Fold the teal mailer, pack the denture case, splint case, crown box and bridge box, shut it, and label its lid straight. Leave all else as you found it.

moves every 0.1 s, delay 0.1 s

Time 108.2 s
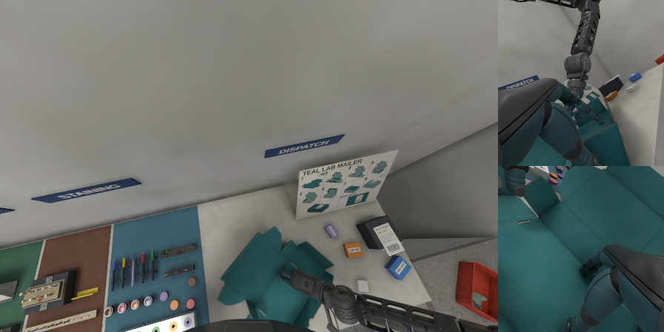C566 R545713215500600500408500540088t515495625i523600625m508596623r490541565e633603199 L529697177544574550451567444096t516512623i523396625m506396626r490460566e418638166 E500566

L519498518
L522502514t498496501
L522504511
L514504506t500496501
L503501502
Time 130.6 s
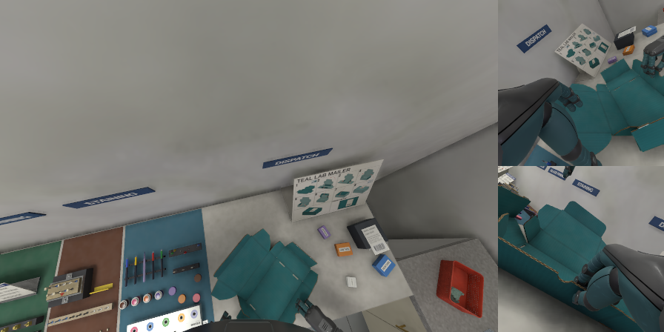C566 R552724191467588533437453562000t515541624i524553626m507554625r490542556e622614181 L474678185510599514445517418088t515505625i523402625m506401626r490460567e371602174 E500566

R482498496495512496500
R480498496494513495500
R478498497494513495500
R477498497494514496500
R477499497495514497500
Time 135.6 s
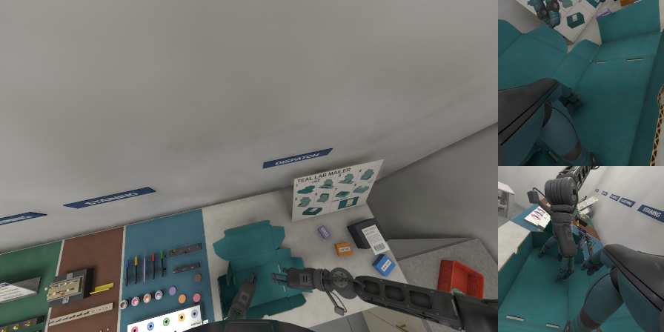C566 R538703220475597499403475500096t515490623i524604625m506604626r490540566e635599211 L498732204500600501456501410088t515505625i523402625m505403624r490460567e410635173 E500566

R511502525499489511500
R512503527498493515500 Lm501496502
R512504530497495517500 Lm502496502
R512505530496496518500 Lm502495502
R511505530497497519500 Lt501500499
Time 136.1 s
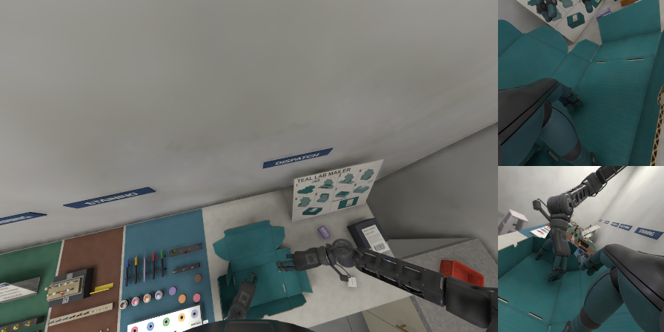C566 R542704233457590491412456484096t515490623i524604625m506604625r490540566e632604213 L498732204500600501456501410088t515505625i523402625m506403624r490460567e410635172 E500566

R512505530497497519500 Lm502494502
R511505528497496518500
R507503519497497511500 Lm502494502
Lm502493502
Lt500500501
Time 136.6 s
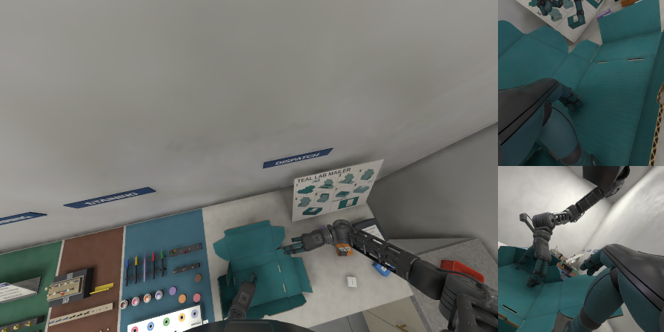C566 R546706247433572483430431483096t515490623i524604625m506604625r490540566e623617218 L498731204500600502456502410088t515505624i523402625m506403625r490460567e410635172 E500566

hold
Lm502493501
Lm502492501
R502499500
Lm502491501
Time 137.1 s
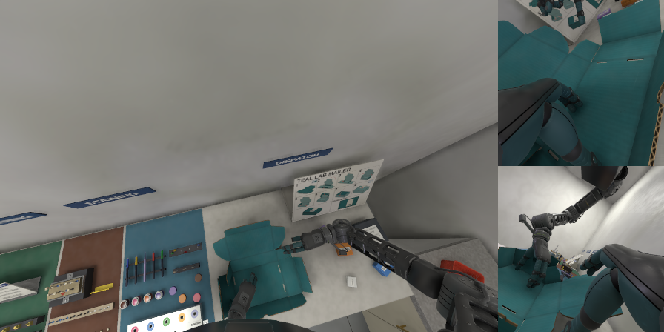C566 R546706246433572483430431483096t515490623i524604625m506604625r490540566e623617219 L498731203500600502456502410088t515505625i523402625m506403625r490460567e410635172 E500566

hold
Lt500501500
hold
Lt499502499m502491500
R500506500 Lm502490500
R498519500 L500508500498501500500
R495528500 L499508500499501500500
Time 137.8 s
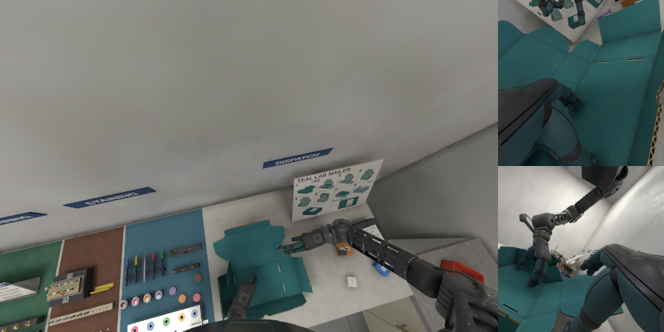C566 R547707246433572483430431483096t515490623i524604625m506604625r490540566e623617219 L498731203500600502456502410088t515505624i523402625m506402625r490460567e409635172 E500566

R493530501
R491526499501501500500 Lt501500500m501494500
R488520498 Lm500496500
R486512495 Lm500497500
R484505496 Lt502500501m500499501
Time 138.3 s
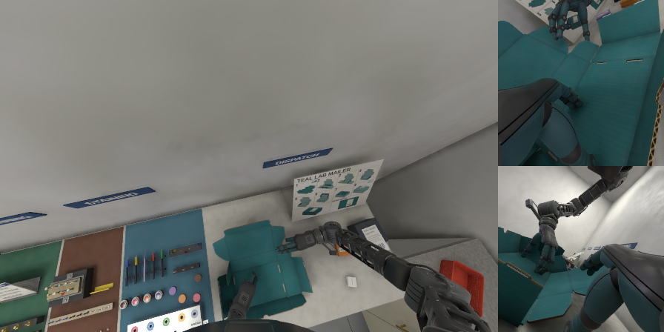C566 R542720246432572484430430484096t515490623i524604625m506604625r490540566e613627221 L498732203501600502456502410092t514506624i523402625m507396625r490460567e410635172 E500566

R483502494 Lm500500501
R481501494 Lm500500501
R484497490 Lt502499500
R492493485 Lt501492502i500504501m499504501r500500498
R499489480 Lt501484502i500507501m499508501r500500497
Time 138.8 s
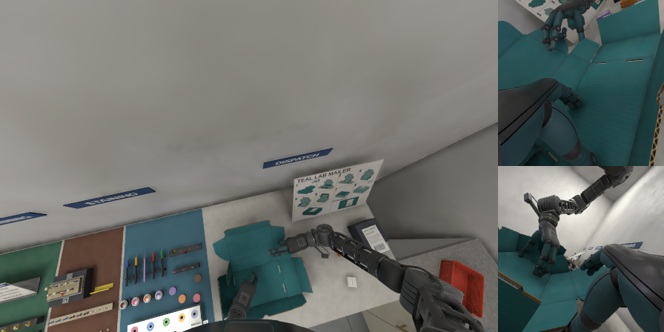C566 R533720242433572484430431483096t515490623i524604625m506604625r490540566e610629220 L498732204501600502455502411092t514506624i523402625m507397625r490460567e409635172 E500566

R501487478 Lt501478503i500509502m499511501r500500497
R499486479t501500500 Lt502478502i500507501r500500497
R496487479 Lr500500497
R492489481 Lt502483501r500500497
R488491482t501501500 Lt502488500i500502500m500505500r500500497
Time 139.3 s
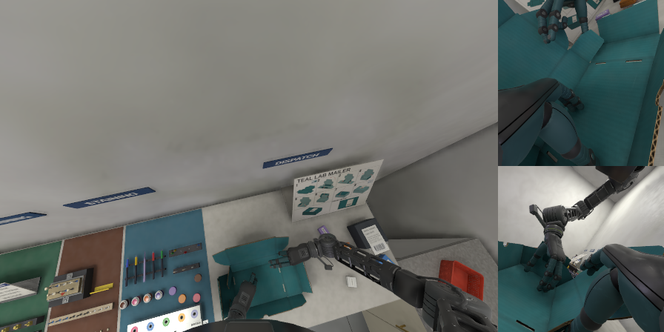C566 R533714232433572484430431483096t515489623i524604625m506604625r490540566e617624214 L499731203501600501455501411078t514499626i523409627m506402625r490460562e409635172 E500566

R483493486 Lt502494500i500499500m500502500r500499497
R479495489 Lt501498500i500497499m500501500
R477498495t502504501 Lt501501500i500496499r500499498
R476501499t502505501 Lt501503500i500495499m500500501r500499499
R476504503 Lt501503500i500496500m500499501r500500501
